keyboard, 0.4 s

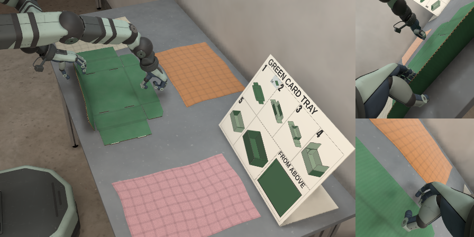R -75 958 1186, -32 94 -11, 89 33 32, 25, tips 13 13 91, 13 65 91, 6 36 62, -9 34 56. L -362 930 1239, 21 98 7, -92 22 -32, 49, tips 12 -9 104, 18 -70 105, 4 -70 105, -10 -71 102. Base. Camera 982, 1 68 73, 100 -2 0

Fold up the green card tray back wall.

R> d1 f11 w3 x1 L> d4 f16 w2
